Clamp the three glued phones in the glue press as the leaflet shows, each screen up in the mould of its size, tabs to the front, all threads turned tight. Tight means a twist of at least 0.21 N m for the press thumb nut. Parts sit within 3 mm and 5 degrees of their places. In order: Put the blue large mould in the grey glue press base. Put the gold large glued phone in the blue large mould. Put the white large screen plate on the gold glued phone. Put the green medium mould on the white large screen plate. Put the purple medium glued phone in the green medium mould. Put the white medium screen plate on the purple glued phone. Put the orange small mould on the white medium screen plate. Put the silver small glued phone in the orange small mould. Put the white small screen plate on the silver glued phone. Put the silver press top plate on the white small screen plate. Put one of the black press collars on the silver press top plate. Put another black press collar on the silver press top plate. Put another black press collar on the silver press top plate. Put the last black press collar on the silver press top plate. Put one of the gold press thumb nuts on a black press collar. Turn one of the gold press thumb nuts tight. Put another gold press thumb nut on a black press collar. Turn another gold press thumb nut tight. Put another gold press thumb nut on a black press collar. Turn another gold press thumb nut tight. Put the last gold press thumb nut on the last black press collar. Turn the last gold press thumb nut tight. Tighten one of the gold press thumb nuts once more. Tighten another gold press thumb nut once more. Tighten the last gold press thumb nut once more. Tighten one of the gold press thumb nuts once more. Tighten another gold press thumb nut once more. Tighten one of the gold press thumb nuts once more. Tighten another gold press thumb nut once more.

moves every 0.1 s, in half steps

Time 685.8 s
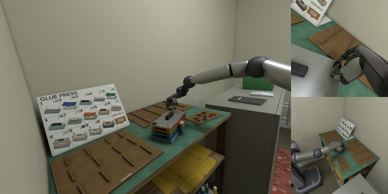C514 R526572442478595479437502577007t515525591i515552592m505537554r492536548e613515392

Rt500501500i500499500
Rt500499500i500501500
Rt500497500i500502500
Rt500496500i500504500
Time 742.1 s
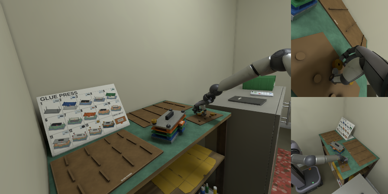C514 R575590454500600500437500578015t514519590i514557591m505536562r492534555e636510390

R495480495500496500500t500505499i501495499
R488462490500490500500i501494498m500500497r500500498
R468446476500472500500i500495499m500500497r500500498
R444438461500454500500t500502499i500497499r500500498
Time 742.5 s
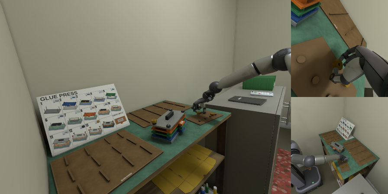C514 R574586453500600500434500575013t514520591i515556591m505536558r492534552e638510389

R426434450500440500500t500501499m500501498r500501498
R418434446500434500500
R415434444500430500500t500501499r500501500
R415436442500428500500t500502499i501495498
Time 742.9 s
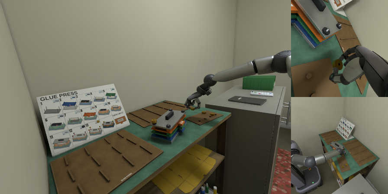C514 R561575445501600500412501547014t514520590i514557592m505537556r492535550e637513391

R417442442500428502500t500503499r500501500
R421450445500434502500i501494498m500500499r500501499
R435466455500446502500t500504499m500500498r500501498
R451478467500460500500
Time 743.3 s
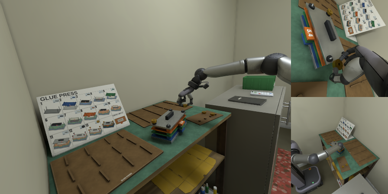C514 R547565435500600500400500507014t514521591i514556592m505537555r492536549e628514392

R473490481500476500500r500500498
Rm500501499
R497498495
Rt500502499i501496499
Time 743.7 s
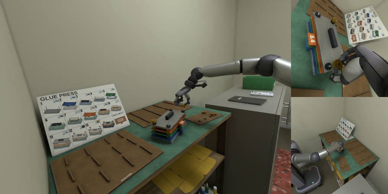C514 R542564432500600500400500493014t514521591i514556592m505538553r492536547e624515393

Rt500501499i501497499m500499501r500500501
Rm500499503r500499502
R501502496502500500500r500499503
R501506494
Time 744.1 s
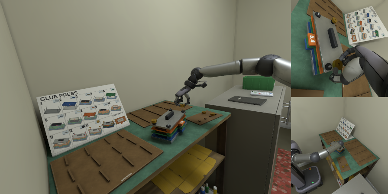C514 R542564432500600500400500493014t514521591i515557592m505537555r492535549e624515393

R501510492
R501510494502500500500
R501510496
R501512496
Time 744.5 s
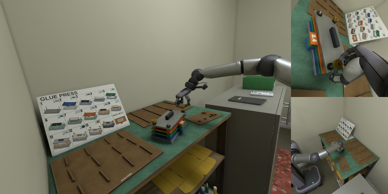C514 R542566432500600501400500493014t514521591i515557592m505537556r492535550e626515393

R498512498
R498512498
R498510498
R500508498e502508502
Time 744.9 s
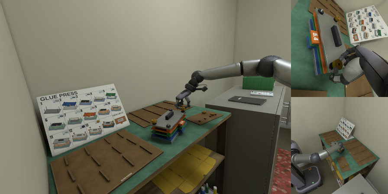C514 R542569432500600501400500493014t514521591i515557592m505537556r492535550e625516393

R500504498e502508502
Re502506502
hold
hold
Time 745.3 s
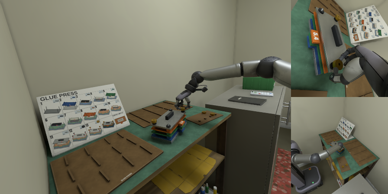C514 R542569432500600501400500493014t514521591i515557592m505537556r492535550e626517394

hold
Ri500498499m500500501
Rt500501500i500499500m500500501
Rt500499500i500501500m500500499
Rt500497500i500503500m500500499
Rt500496500
hold
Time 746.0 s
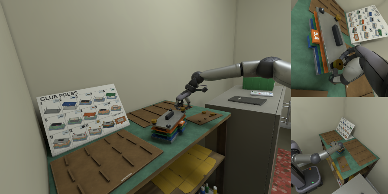C514 R542570432500600501400500493018t514517591i515560592m505537556r492535550e626517394

Rt499500500i500502500m500500502r500500502
Ri499501500m500499504r500499503
R501498504t500501500m500500505r500499504
R511500520m500500504
R507500528498500500500m500500503r500500502
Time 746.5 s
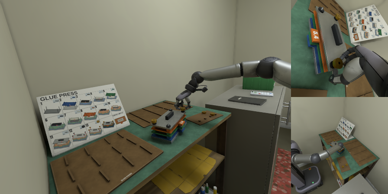C514 R543570433500600501400500493018t514518591i514561592m505537561r492534554e625517394

R486500520
R469500494
R473498458r500500501
R497498440
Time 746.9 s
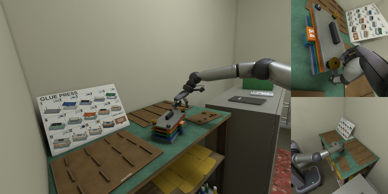C514 R540570434500600500400500493019t512517591i514561592m505536562r492534555e622518394

R524496449500500500500
R532496481t503502499
R525498531
R504500556
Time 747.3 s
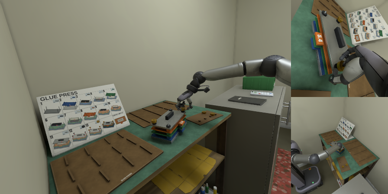C514 R544570430500600500400500493018t514518590i514562592m505536562r492534556e628516393

R476502544
R464502510i500497499
R473498460
R497496440e534486494
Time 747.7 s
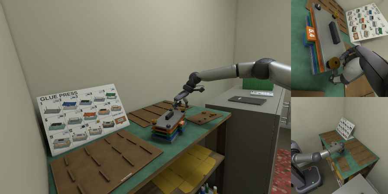C514 R540570434501600500400501493019t512517591i514561591m505536562r492534556e622517394

R526496450
R532496483
R524498533
R502500555
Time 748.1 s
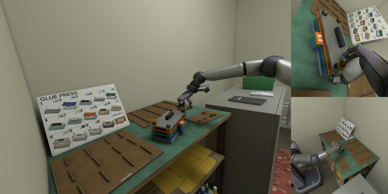C514 R544570429500600500400500493018t514518590i514561591m505536562r492534556e628517393

R476502544
R466502508
R473498460i500499500
R497496440
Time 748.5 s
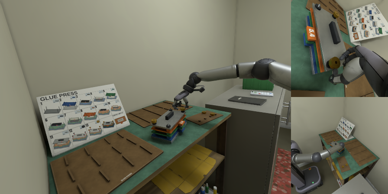C514 R540570434501600500400501493019t512517591i514561591m505536562r492534556e622518394

R523496451
R532496483
R522498533
R504500554
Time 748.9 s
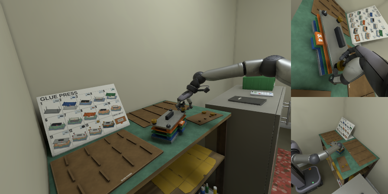C514 R544570430500600500400500493018t514518590i514562592m505536562r492534556e628516393

R476500544
R466500508
R473498460
R497498440
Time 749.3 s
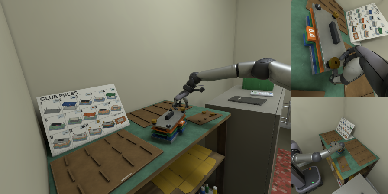C514 R540570434501600500400501493018t512517591i514561591m505536562r492534556e622517394

R523498451
R530498483
R525498531
R504498554
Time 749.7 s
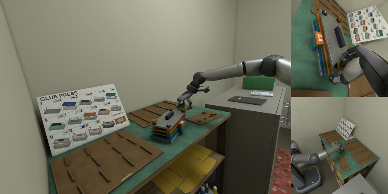C514 R544570429500600500400500493018t514518590i514561591m505536562r492534556e628516393

R476500544
R466500510e462512505
R472498462
R497498440
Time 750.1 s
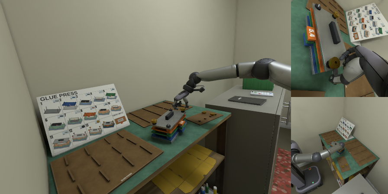C514 R540570434501600500400501493018t512517591i514561591m505536562r492534556e622518394

R524496449
R532496481
R523498531
R504500556
